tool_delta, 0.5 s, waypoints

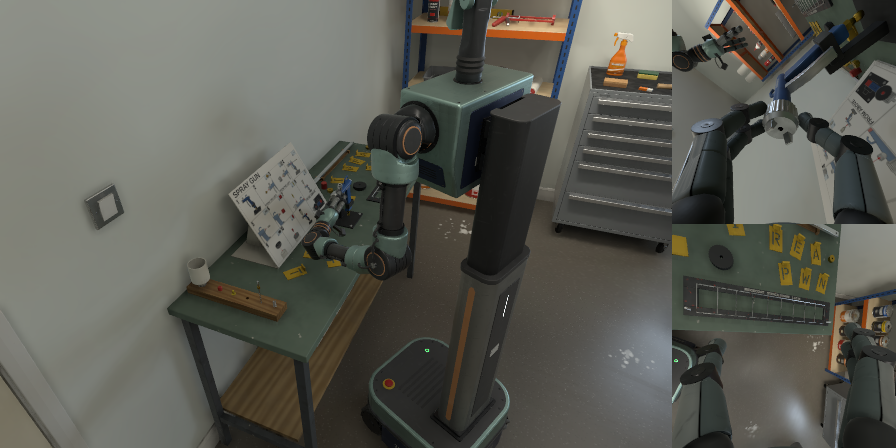R 290 715 1690, -20 86 46, 28 -40 87, 126, tips 0 -75 146, 12 74 147, -12 74 147. L -30 818 1346, 27 -15 95, -64 71 29, 33, tips 0 24 145, 12 -26 147, -12 -26 147. Base. Camera 979, -2 57 82, 100 3 0

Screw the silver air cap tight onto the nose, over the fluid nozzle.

R500500501i500500500m500500500 L501500500499501497513t500507500i500496500m500494500 B500500500
